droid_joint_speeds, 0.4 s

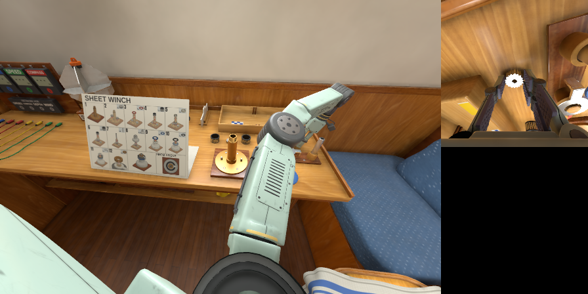R joints -10 104 105 43 82 99 55, 897 -72 877, -2 26 -97, -100 -8 0, 35. Torso joints 604. Base. Camera 232 35 1340, 67 31 -67, 42 -91 0

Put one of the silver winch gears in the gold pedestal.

[-0.31, 0.21, -0.11, 0.38, -0.13, 0.14, -0.24, 0.76, 0.000, 0.000, 0.000, 0.000]
